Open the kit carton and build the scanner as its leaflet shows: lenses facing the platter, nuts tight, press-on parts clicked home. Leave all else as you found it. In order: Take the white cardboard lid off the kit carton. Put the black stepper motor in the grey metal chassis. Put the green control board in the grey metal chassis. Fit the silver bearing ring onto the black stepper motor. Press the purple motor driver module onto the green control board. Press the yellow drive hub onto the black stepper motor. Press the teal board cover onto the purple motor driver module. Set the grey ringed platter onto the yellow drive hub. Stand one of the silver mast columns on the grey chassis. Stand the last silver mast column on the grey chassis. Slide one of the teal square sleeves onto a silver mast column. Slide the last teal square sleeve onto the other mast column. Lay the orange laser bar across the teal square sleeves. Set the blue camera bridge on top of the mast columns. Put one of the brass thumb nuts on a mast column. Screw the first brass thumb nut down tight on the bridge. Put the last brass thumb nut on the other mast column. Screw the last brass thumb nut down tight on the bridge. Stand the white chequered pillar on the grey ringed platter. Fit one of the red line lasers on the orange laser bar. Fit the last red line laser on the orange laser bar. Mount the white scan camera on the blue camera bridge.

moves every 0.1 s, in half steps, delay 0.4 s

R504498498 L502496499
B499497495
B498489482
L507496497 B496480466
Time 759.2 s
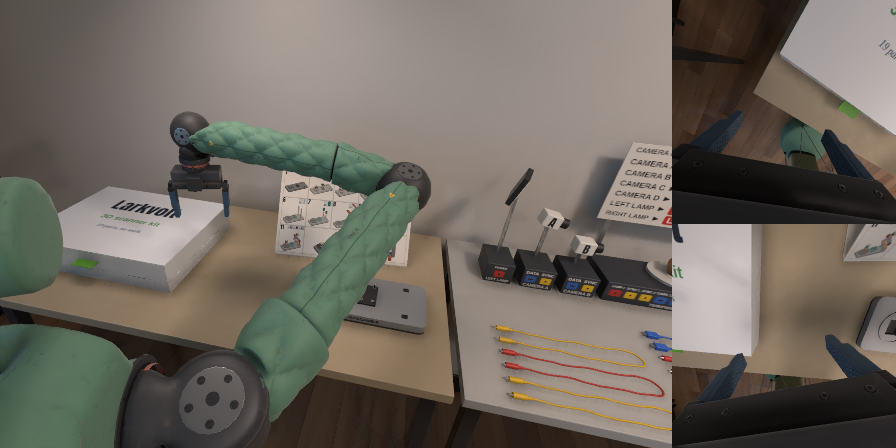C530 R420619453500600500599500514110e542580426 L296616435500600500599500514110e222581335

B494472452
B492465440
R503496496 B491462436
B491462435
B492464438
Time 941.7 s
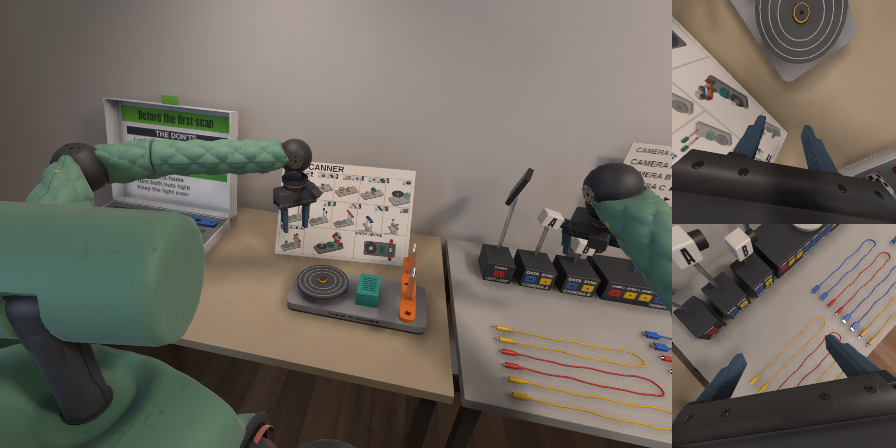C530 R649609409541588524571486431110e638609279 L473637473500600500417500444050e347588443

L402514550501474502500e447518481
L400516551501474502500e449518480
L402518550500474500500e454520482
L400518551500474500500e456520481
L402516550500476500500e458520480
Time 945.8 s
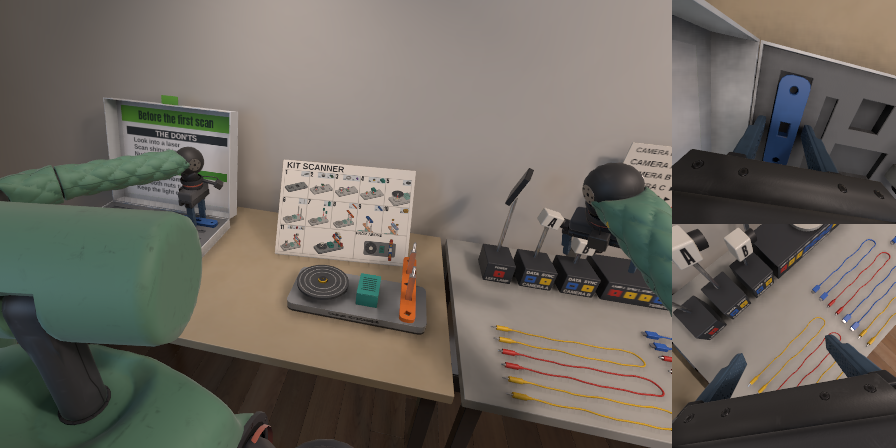C530 R650609409541588524571486431110e638609279 L391662517500600500479500402046e304604425

L503460496502496499500e511480506
L527442483502488499500
L557434467500480500500
L580448454498476501500
L588466448500474500500e543482526
L594476445500474500500e545480525
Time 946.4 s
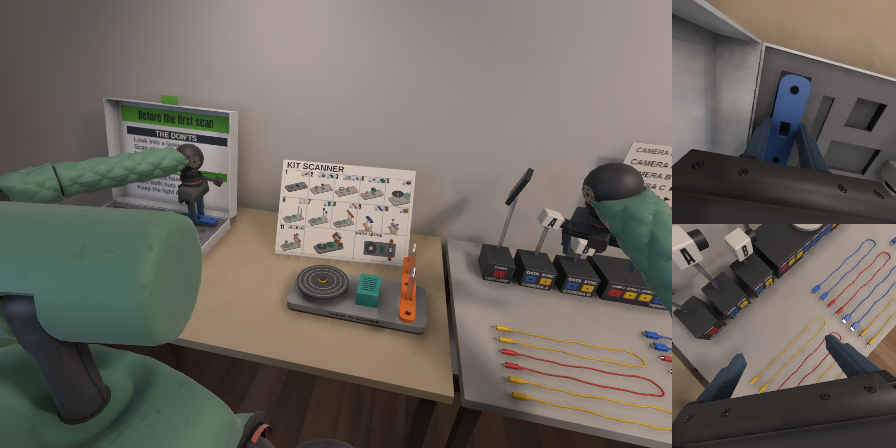C530 R649609409541588524571486431110e638609279 L392657516500600500482500402035e304600424

L594476445499474498500e551482529
L594476445499476498500e553482528
L595476444499474498500
L595476444500474500500
L594476445500474500500e567482530
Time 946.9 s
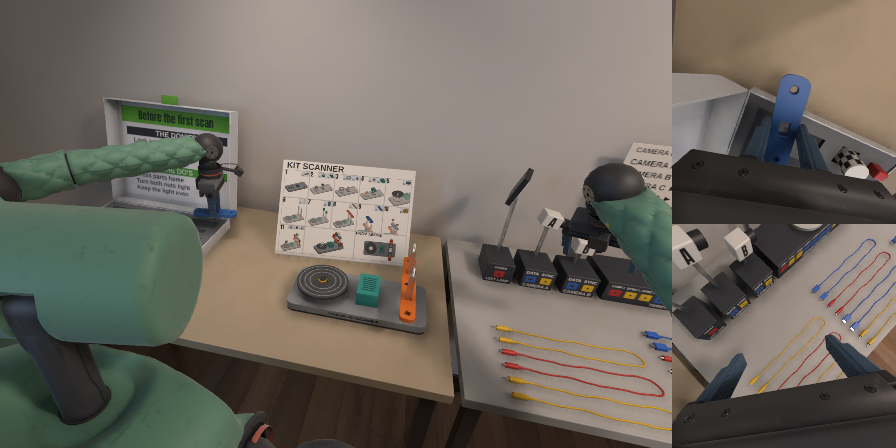C530 R650609409541588524571486431110e638609279 L415646504499600500505501400035e313594430

L594476445499474498500e571478529
L594476445499474498500e573480528
L594478445500476500500e579478527
L595476444500476500500e583478526
L595476444499474498500e583480523
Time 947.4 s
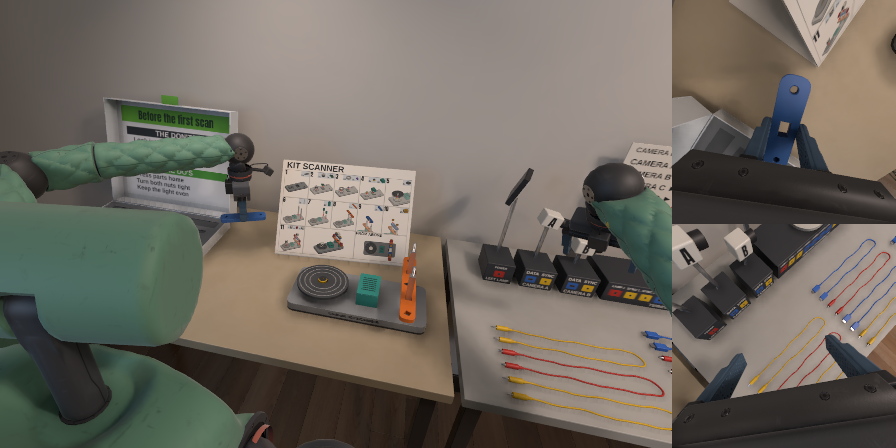C530 R650609409541588524571486431110e638609279 L439641491499600500527501404035e325589435

L595476444499474498500e587478521
L594476445500474500500e591480520
L594476445502474499500e591478515
L595476444501474497500e594478512
L594474445499474498500e599478509
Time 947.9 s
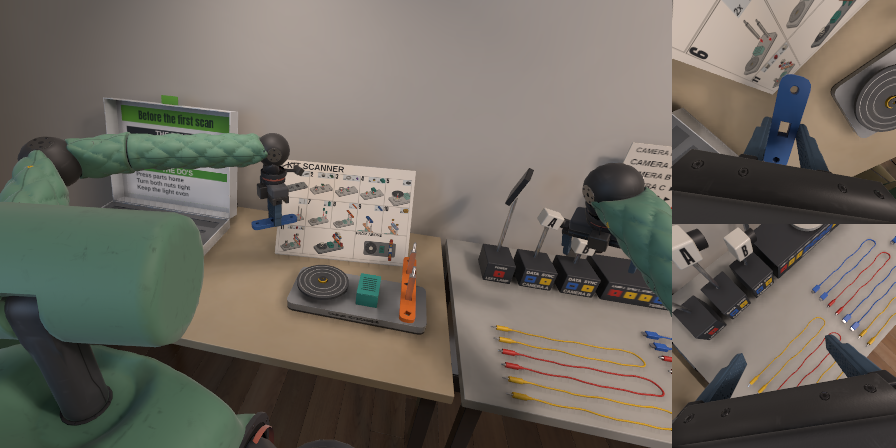C530 R650609409541588524571486431110e638609279 L465635476500600500549500413035e344582441

L592478446500476500500e600480506
L594476445500476500500e603482503
L594476445499474498500e602478497
L595476444501474497500
L595476444502474499500
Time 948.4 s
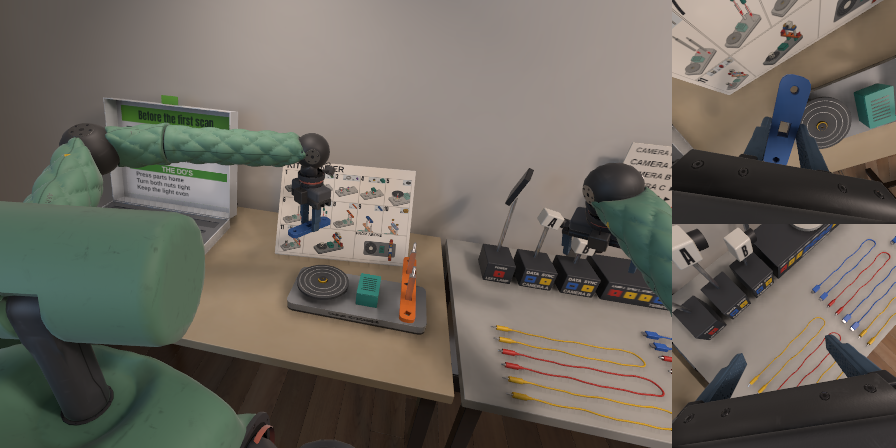C530 R650609409541588524571486431110e638609279 L494629461500600500571500430035e371572444

L592476446500474500500
L592476446499474498500e606484481
L595476444499474498500e607480474
L594476445502476499500
L591478444502476499500
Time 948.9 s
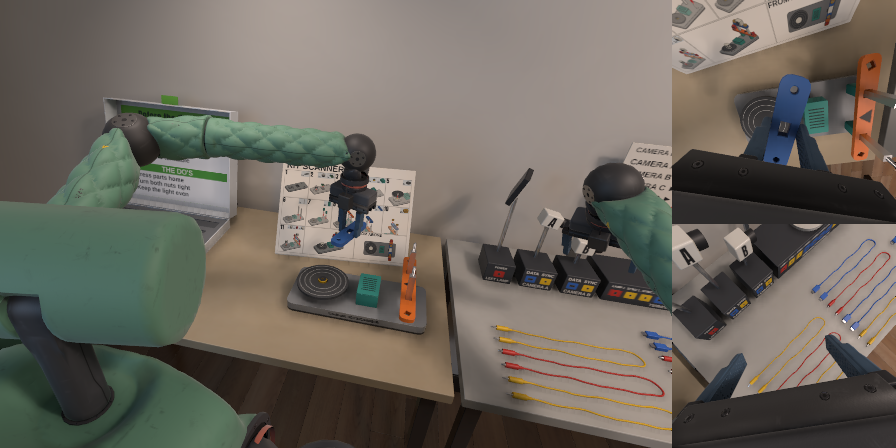C530 R650609409541588524571486431110e638609279 L521623447499600500586501449035e396565441

L581484451502478499500e598496470
L566496461499482498500e580502474
L541508474499486498500
L518516487500490500500
L505512496
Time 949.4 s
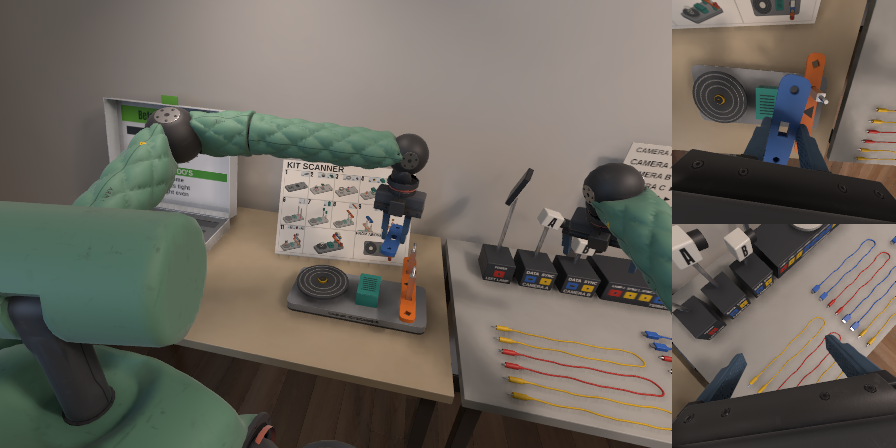C530 R650609409541588524571486431110e638609280 L547618432499600500595501470035e422559433

hold
L498496496501500497500
L498496496
L497496499500500500500
hold
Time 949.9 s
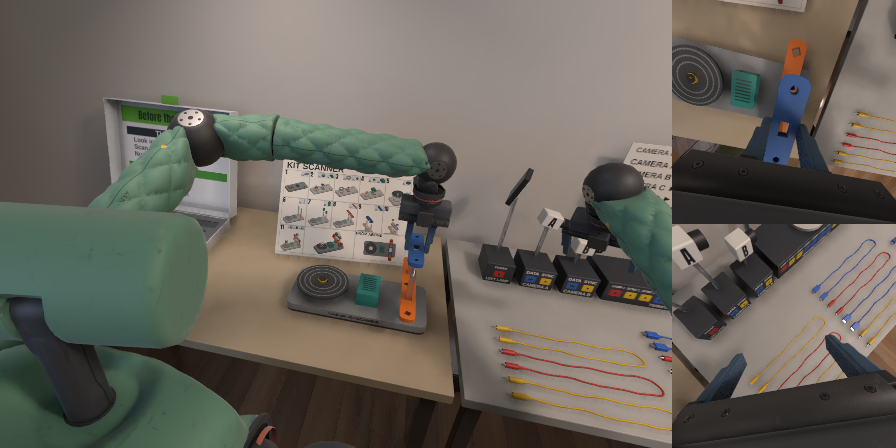C530 R649609409541588524571486431110e638609280 L555621428499600500598501480035e428560431

hold
L496498497
L495500498
L496504500
L497506499
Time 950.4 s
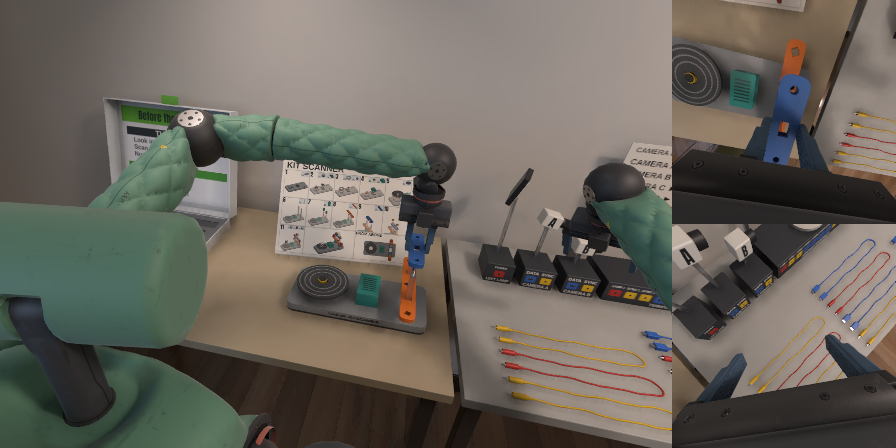C530 R650609409541588524571486431110e638609280 L555621428500600500598500480035e428560431

L496508497
L496508497
L496508497
L497506499
L497506499
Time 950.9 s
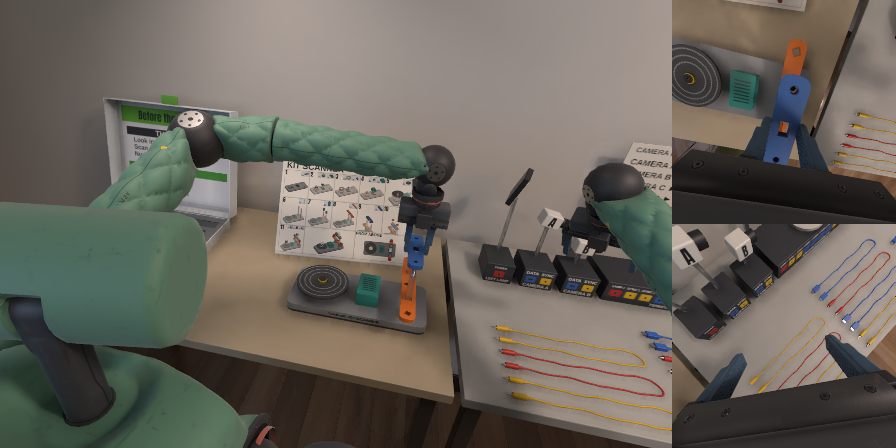C530 R649609409541588524571486431110e638609280 L555623428500600500598500480035e428561432

L498506496
L498508496
L497508499
L497508499
L497506499
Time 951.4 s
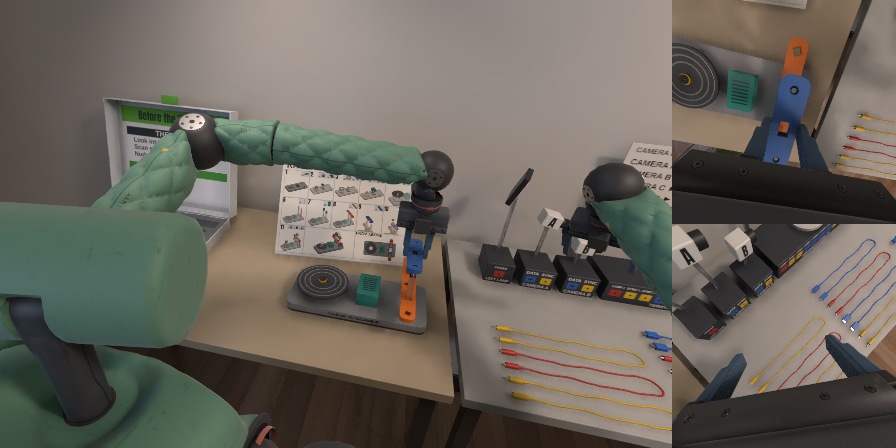C530 R650609409541588524571486431110e638609280 L555625428500600500598500480035e428562432

L497506499
L497506499
L496504497
hold
L497500499
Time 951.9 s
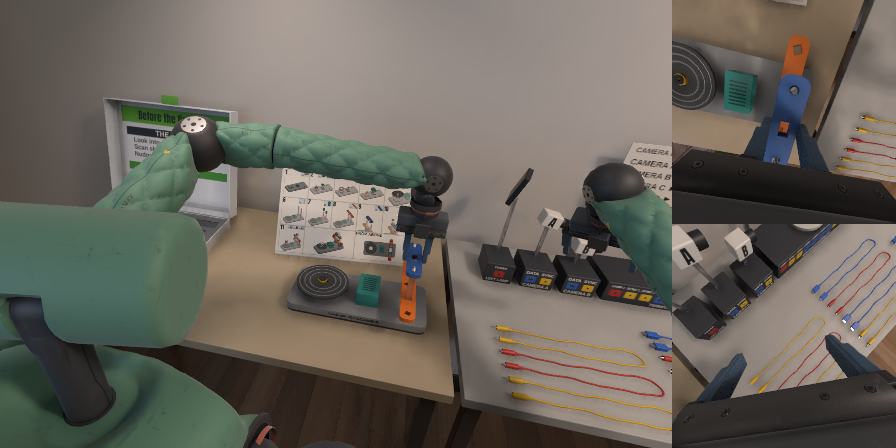C530 R650609409541588524571486431110e638609280 L555628428500600500598500480035e428564433

hold
L497500499500500500515
hold
hold
hold
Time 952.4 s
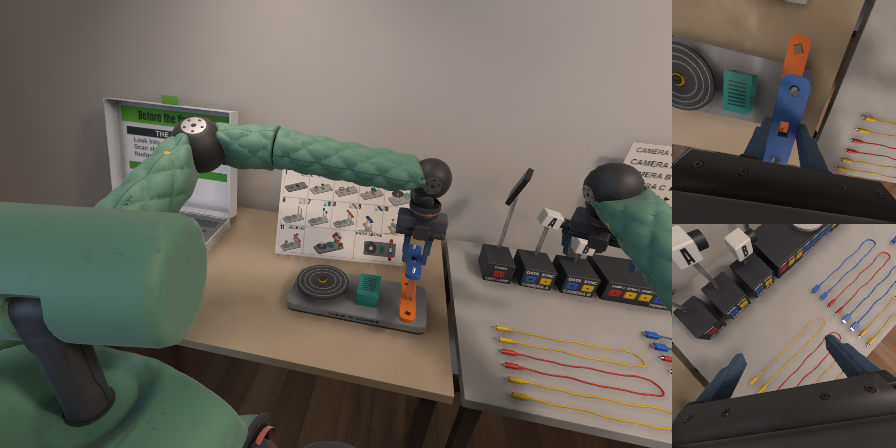C530 R650609409541588524571486431110e638609280 L555629428500600500598500480035e428565433

L497494499
L496474497e514494491
L495450498e510484489
L482426500500504500500e498478490
L464420503500510500500e480478496
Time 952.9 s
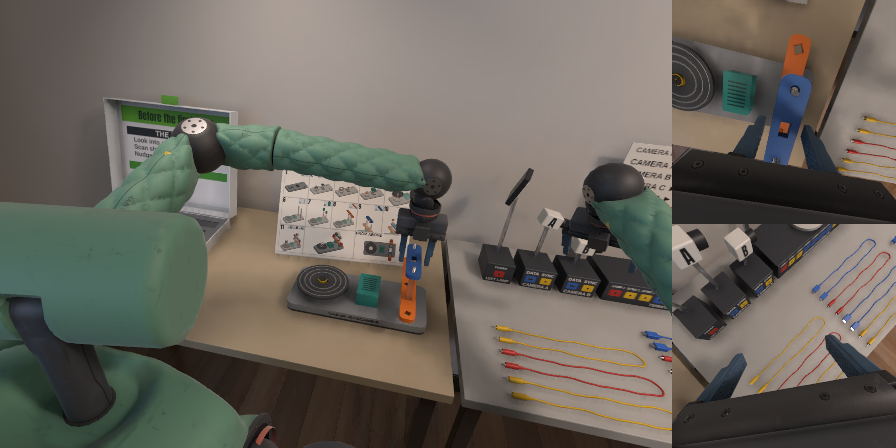C530 R650609409541588524571486431110e638609280 L555630428500600500598500480050e428565434

L434446509500514500500e452490511
L405480513500516500500e426504526
L393504517500518500500e414514529
L390514516500518500500e412520528
L393518512500518500500e414522524
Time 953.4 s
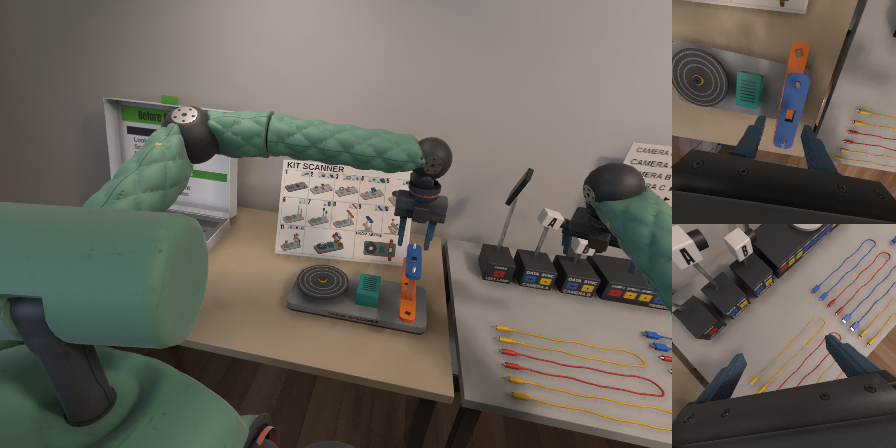C530 R650609409541588524571486431110e638609280 L550615429500600500597500475050e420557433

L394518514498518501500e413522521
L392518515498516501500
L392518515501516502500
L394518514501518502500
L394518514498518501500e410530506
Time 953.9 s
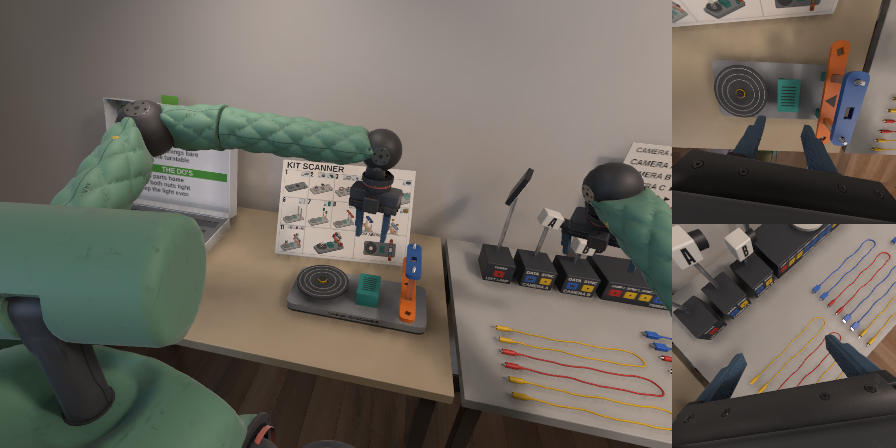C530 R649609409541588524571486431110e638609280 L522617433500600500591500459050e392560439

L392518515498518501500e408528501
L394516514500518500500e408530497
L392518515500518500500e409534494
L392518515501516502500e409534489
L392518515501516502500e409534485
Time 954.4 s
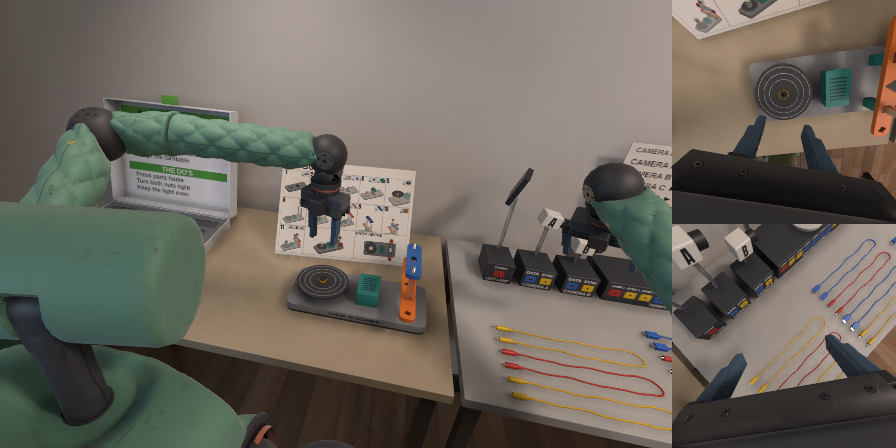C530 R649609409541588524571486431110e638609280 L496623437500600500584500446050e369565441

L392518515498518501500e407536481
L392518515498518501500e408538477
L392518515500518500500e410538472
L394518514501518502500e410538467
L394518514501518502500e414536463
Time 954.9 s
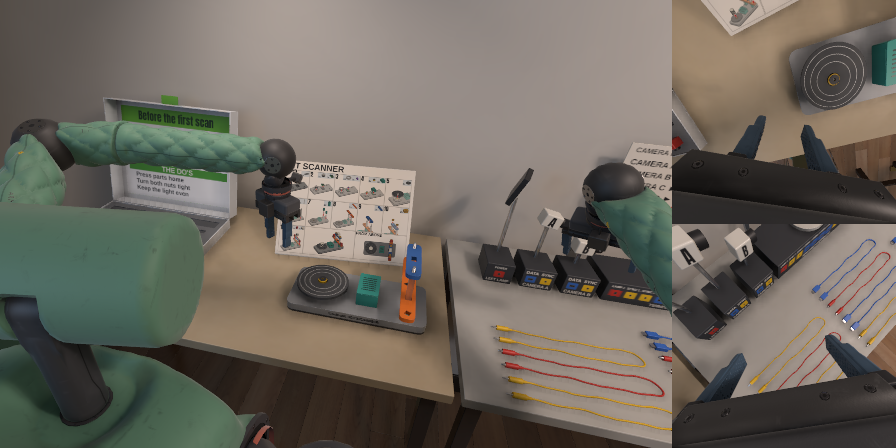C530 R649609409541588524571486431110e638609279 L465629441500600500573500432050e335574435

L394520514500518500500e414536456
L394518514500516500500
L392518515501516502500
L394516514501518502500
L395518516500518500500e427536443
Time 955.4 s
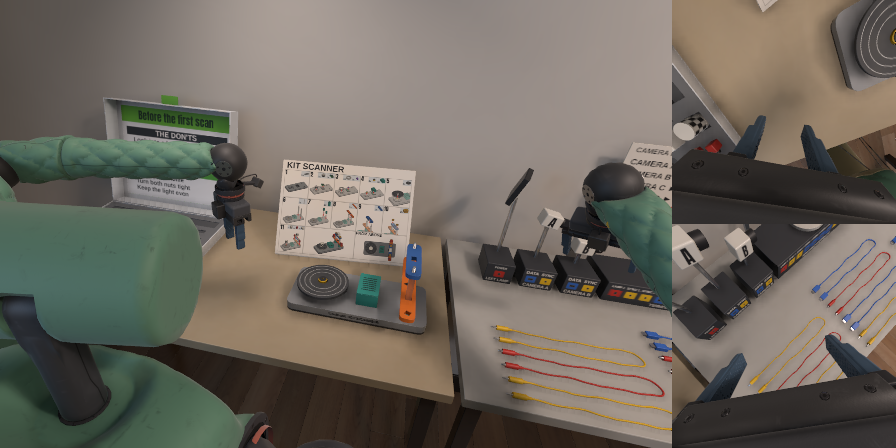C530 R649609409541588524571486431110e638609279 L439634445500600500562500421050e314582427

L394518514498516501500e433530441
L392518515500518500500
L392518515500518500500
L392520515501518502500
L392518515501518502500
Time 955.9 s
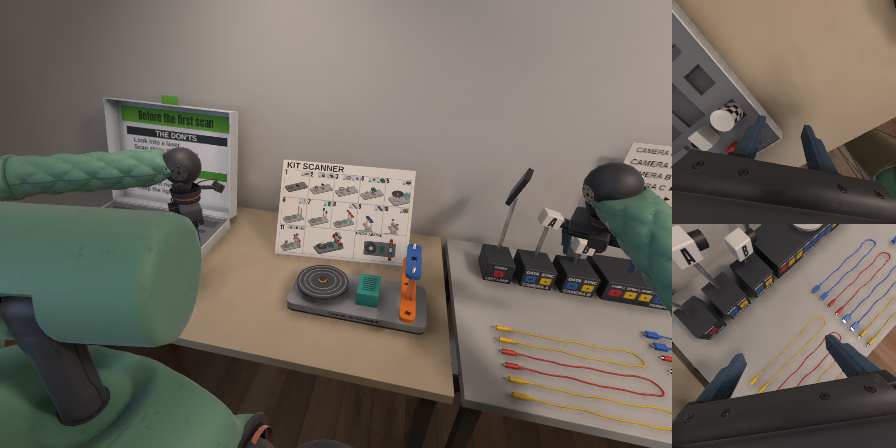C530 R649609409541588524571486431110e638609279 L408640450500600500547500412050e286594407

L397518515500516500500e453526436
L392518515500516500500
L392518515501518502500
L394520514501518502500
L393520517500518500500
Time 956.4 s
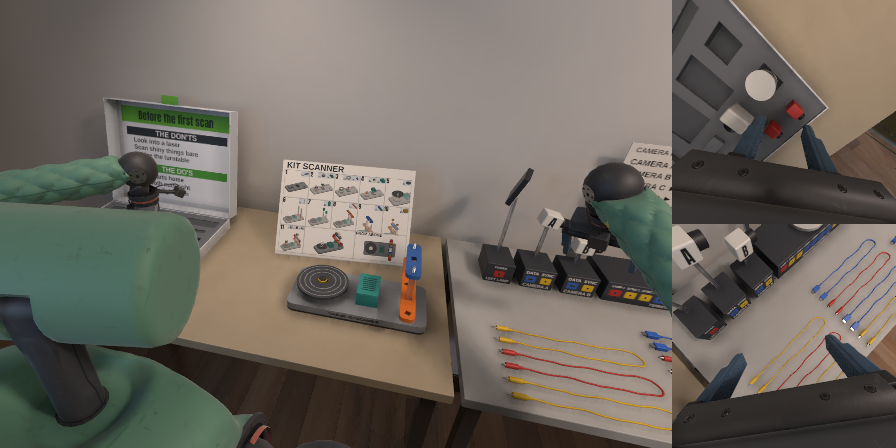C530 R649609409541588524571486431110e638609279 L379645454500600500531500405050e270604388

L398518514500516500500
L408520512501514502500
L427520510501512502500
L452522507500510500500
L471524505500506500500
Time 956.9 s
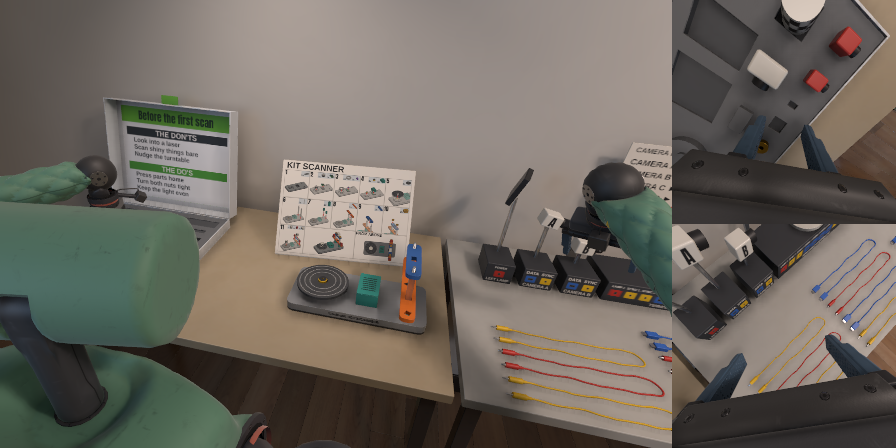C530 R649609409541588524571486431110e638609279 L354650458500600500517500401050e261610373

L487514500
hold
hold
hold
hold
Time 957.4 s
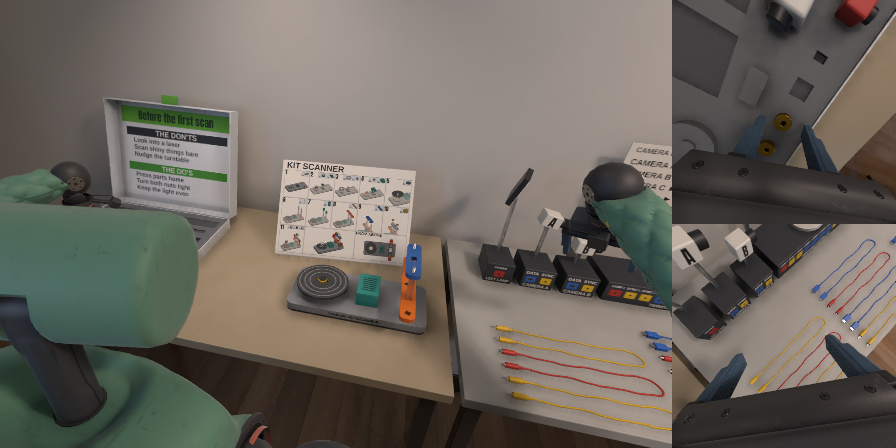C530 R649609409541588524571486431110e638609279 L336657460500600500506500400050e257614362

hold
hold
L502498499
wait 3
L499510498502502499490
L497520499
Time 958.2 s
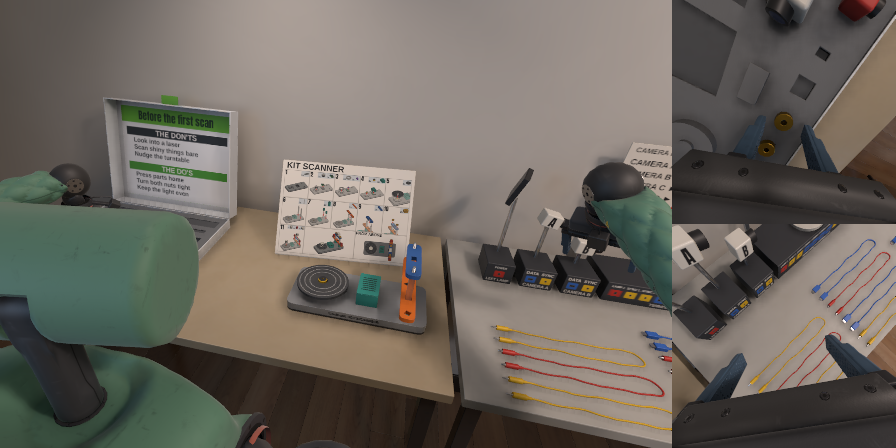C530 R649609409541588524571486431110e638609279 L337657460500600500506500400050e257614363

L497514499
hold
L499504498
L499508498
L499506498
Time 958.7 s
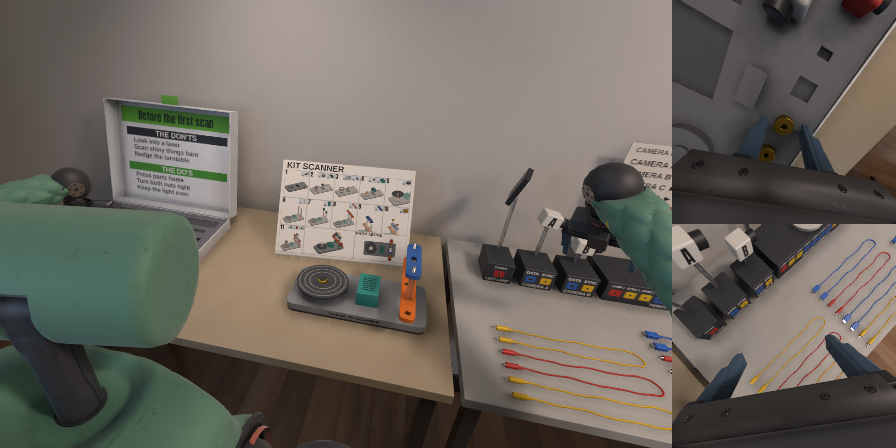C530 R649609409541588524571486431110e638609279 L336660460500600500505500400040e257615362

hold
hold
L499498498
L499498498500500500480
hold
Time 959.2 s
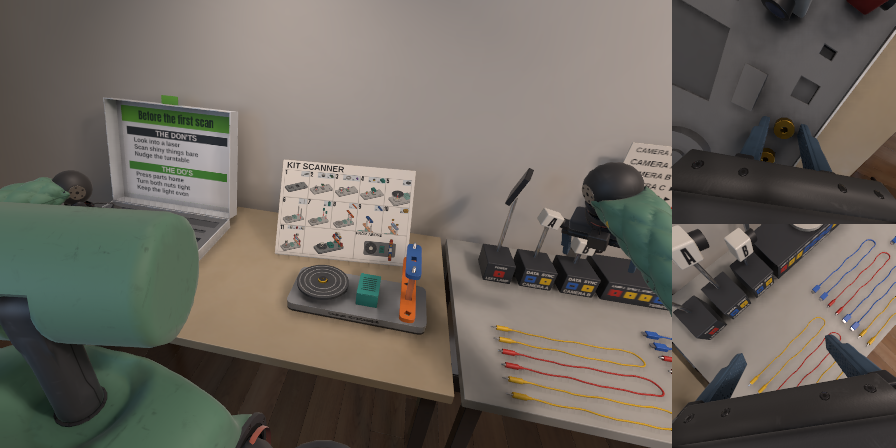C530 R649609409541588524571486431110e638609279 L336662460500600501505500400040e257615362

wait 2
L499496498
L499480498500500500493
L505460497500496500500
L533442496500484500500
Re500498509 L566436491500472500500e523472553
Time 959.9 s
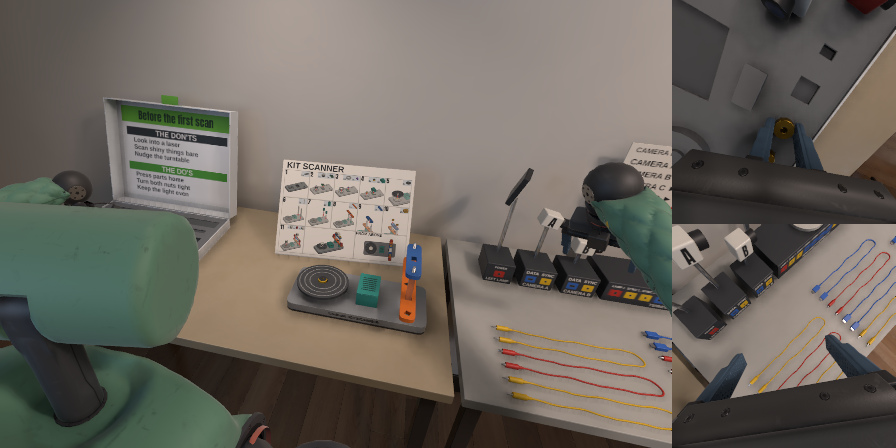C530 R649609409541588524571486431110e638609279 L336662460500600500505500400027e257615362

L592450490500466500500
L603468489500466500500
L609480487498464501500
L609480487500464500500e546464580
L607480488499466498500
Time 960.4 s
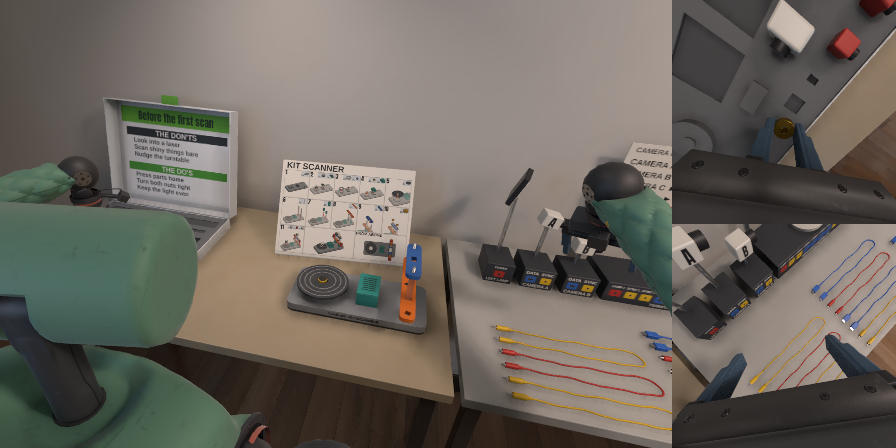C530 R649609409541588524571486431110e638609280 L349649459500600501523501403027e260610370

L609478487501464497500
L607480488499464498500
L609480489500466500500e565464582
L609480489500466500500e571462582
L607480488502464499500e576464577
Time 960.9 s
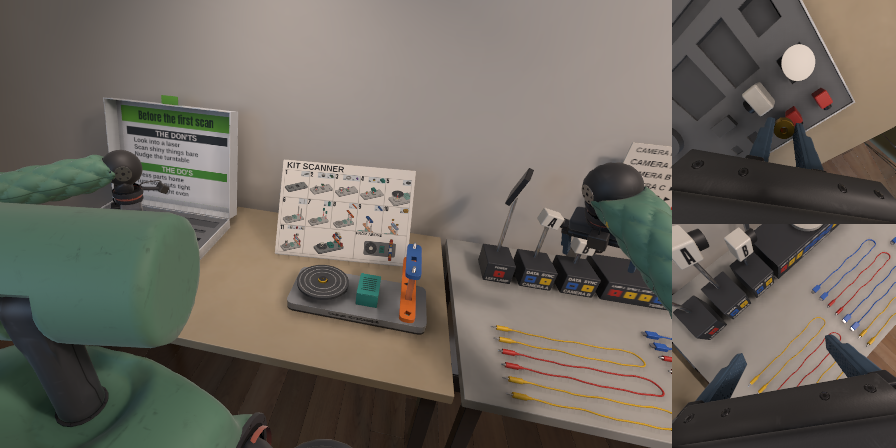C530 R649609409541588524571486431110e638609280 L376645457499600500551500414027e269604386

L607480488499464498500e579466576
L609480487499466498500e585464573
L605480489501466497500e587468568
L607480488502464499500e592466565
L607480488500464500500e598464563
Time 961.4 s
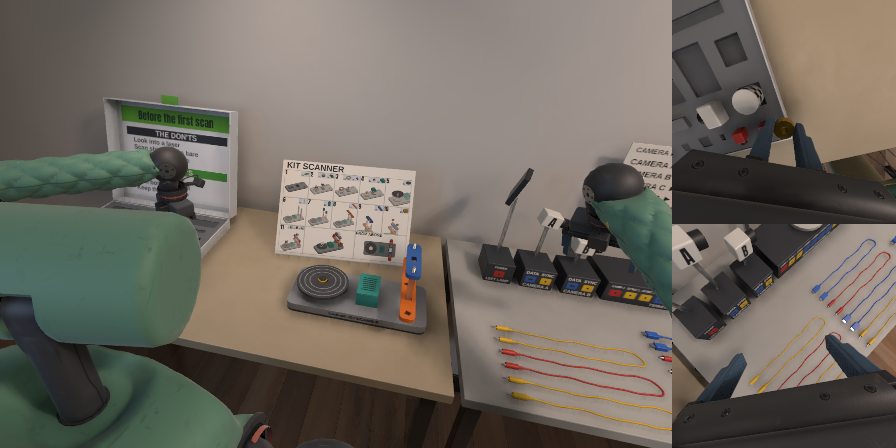C530 R650609409541588524571486431110e638609279 L409639454499600500579501438027e291592411

L609480487499464498500e602466558
L605480489501466497500e601468550
L604480487502466499500e603470547
L605480489500466500500e608468542
L605480489499466498500e610470537
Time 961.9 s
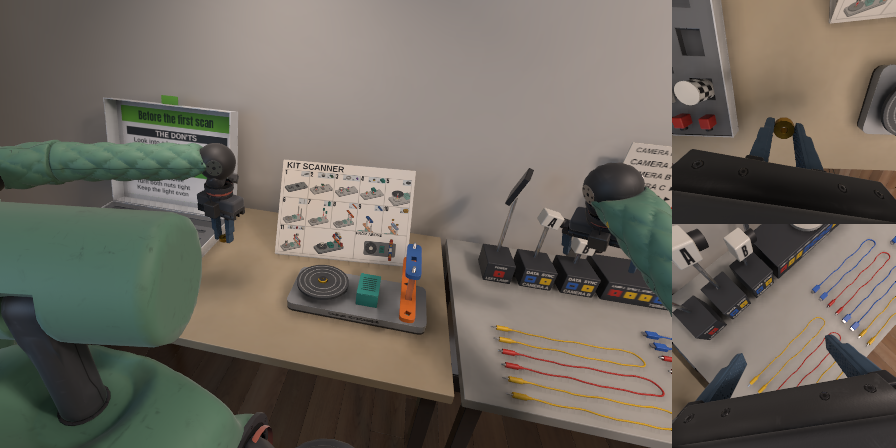C530 R650609409541588524571486431110e638609279 L436635451499600500593501464027e310584425

L607480488501466497500e610472533
L607478488501466497500e612474527
L609478487502464499500e617474523
L607480488500464500500e614478517
L607480488499464498500e618478511
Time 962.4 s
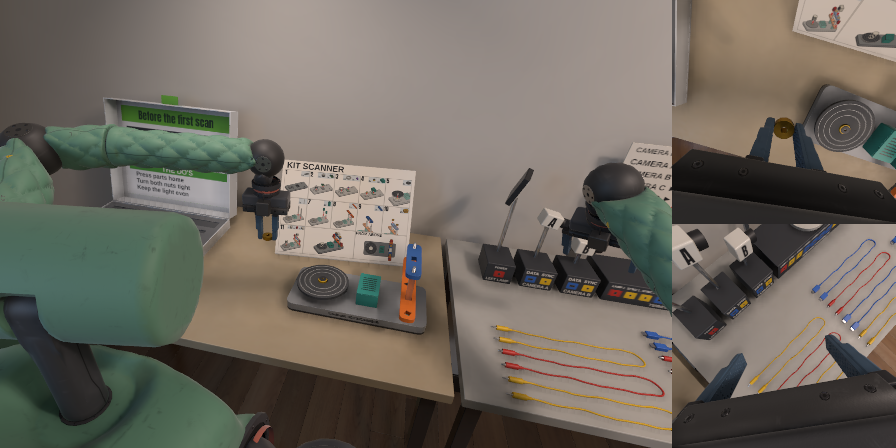C530 R650609409541588524571486431110e638609279 L465631449499600499600501496027e337574436

L605480489501466497500e615480506
L607478488502466499500e618482502
L607478488502466499500e621484499
L607480488501464497500e620484493
L607480488501464497500
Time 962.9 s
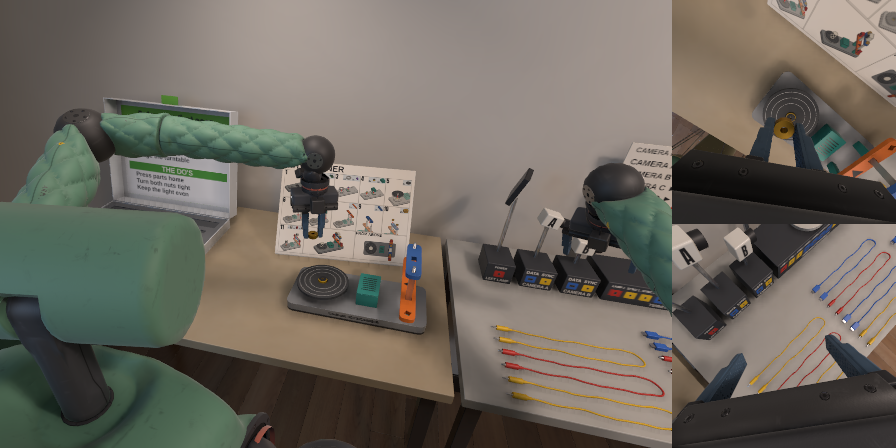C530 R650609409541588524571486431110e638609280 L495626446499600499596501529027e366566440

L607478488502466499500
L605478489502466499500
L605478489501466497500e620496473
L602480488501466497500e620498468
L592488488502470499500e609506469
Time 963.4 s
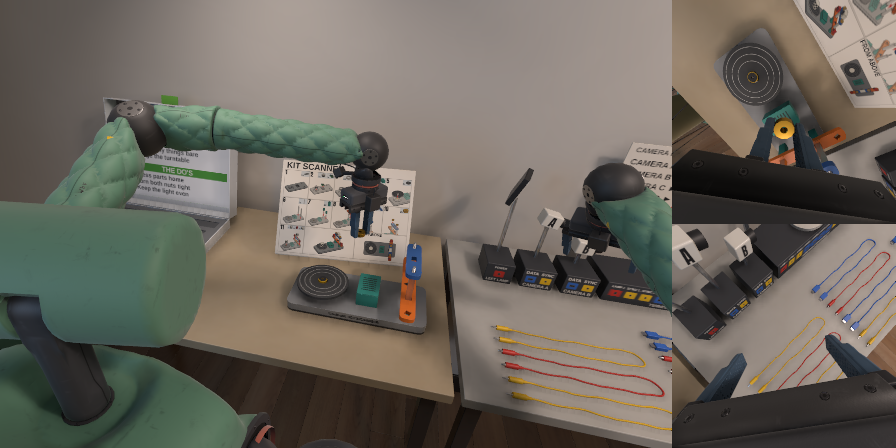C530 R650609409541588524571486431110e638609280 L528621443499600499579501561027e401559437

L574498492502474499500e595516476
L547510496499482498500e564520486
L522518499499488498500e541522494
L504512498
L499502498502498499500
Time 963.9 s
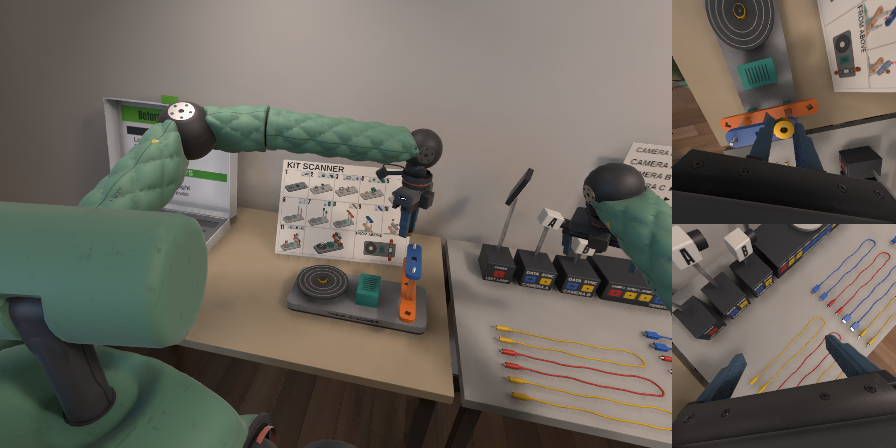C530 R650609409541588524571486431110e638609280 L554618441499600500558500582027e427557430

hold
hold
hold
hold
L495496498
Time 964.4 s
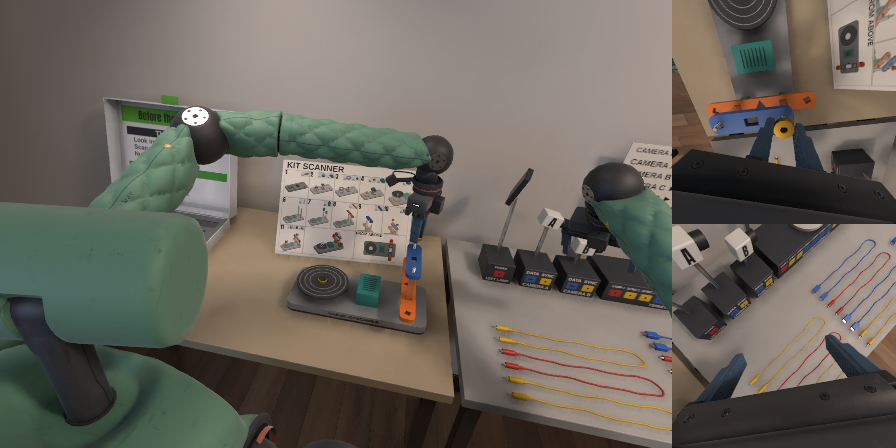C530 R649609409541588524571486431110e638609280 L558621441500600500553500585027e430558429

L493496499
hold
hold
hold
hold
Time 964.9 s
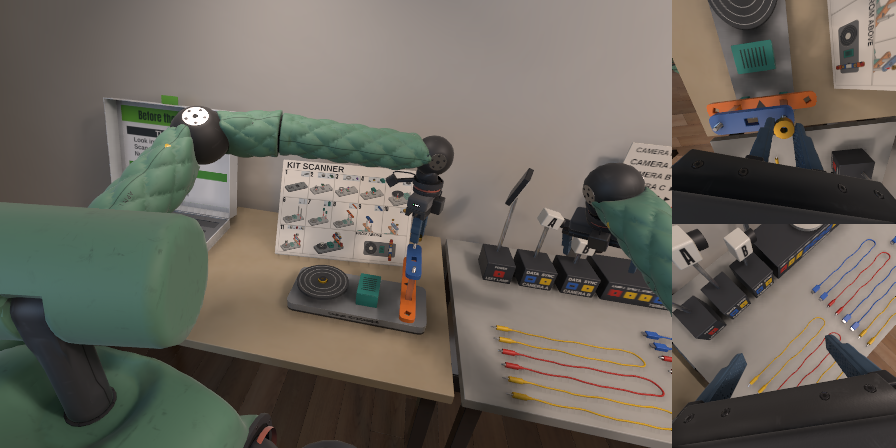C530 R650609409541588524571486431110e638609280 L557621441500600500553500585027e430558429

L498500496
L498502496
L496504497
L497506499
L497506499
L497506499
L496506497
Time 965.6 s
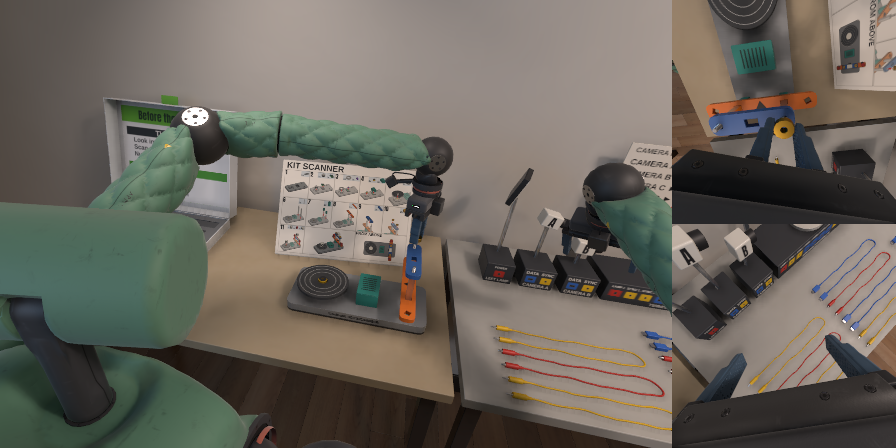C530 R650609409541588524571486431110e638609280 L558622440500600500553500585027e430558429

L496506497
L497504499
L497502499
L497500499
hold
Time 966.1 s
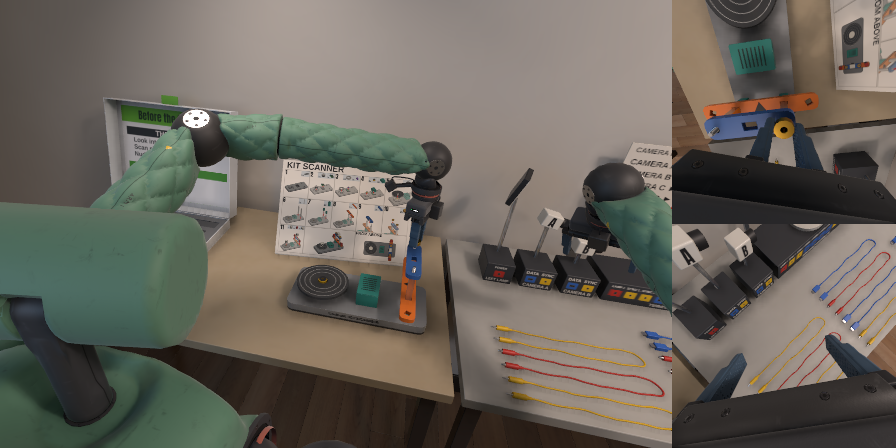C530 R650609409541588524571486431110e638609280 L557624440500600500553500585027e430559430

hold
L497500499500544500500
L497500499500590500500e514542516
L497500499500610500500
L496500497500608500500e516546515
L496500497500610500500
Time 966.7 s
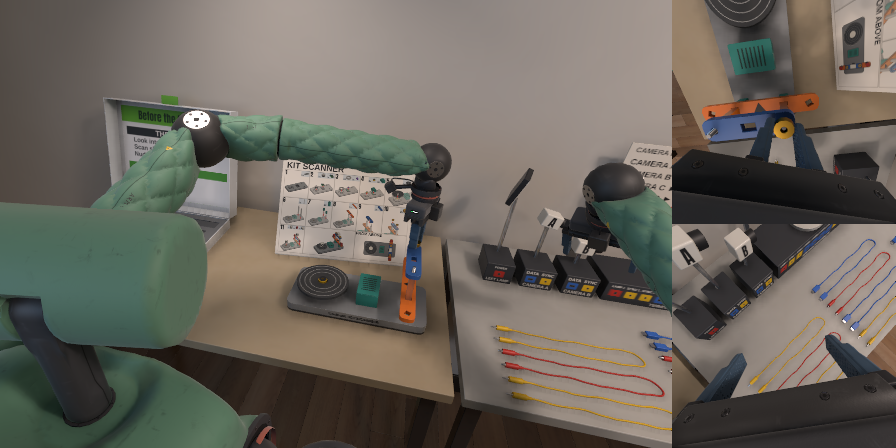C530 R650609409541588524571486431110e638609280 L557625440500600500556500583027e430560430

L496500497500608500500e516542510
L497500499498608501500
L497500499498610501500e519542509
L497500499500608500500
L496500497500612500500e516538506
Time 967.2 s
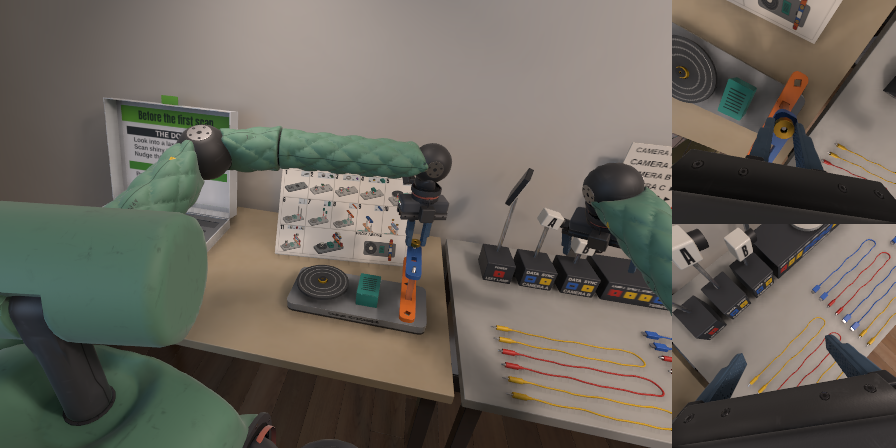C530 R650609409541588524571486431110e638609280 L557625440500600500599500488027e430570435

L496500497500610500500
L497500499500608500500e520534504
L497500499498610501500
L496500497500612500500e521532503
L496500497500610500500
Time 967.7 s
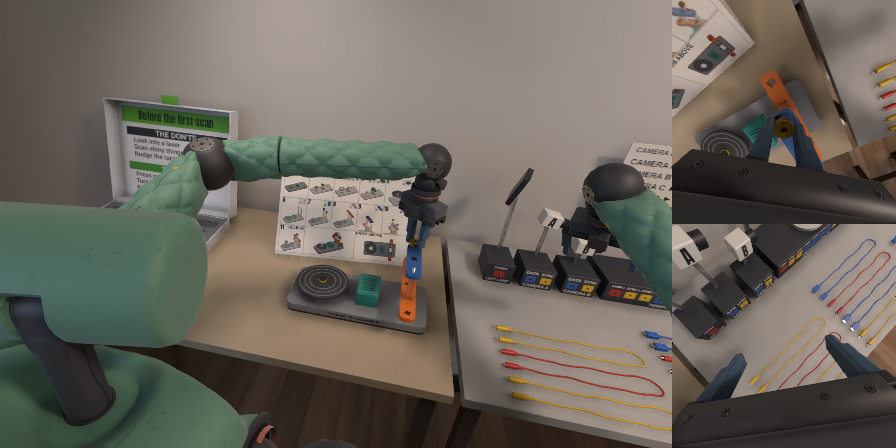C530 R650609409541588524571486431110e638609280 L557625441500600500542500409027e430578438

L496500497500608500500e516528501
L497500499498610501500
L496500497500610500500e518526500
L496500497500608500500
L496500497500608500500e518526500
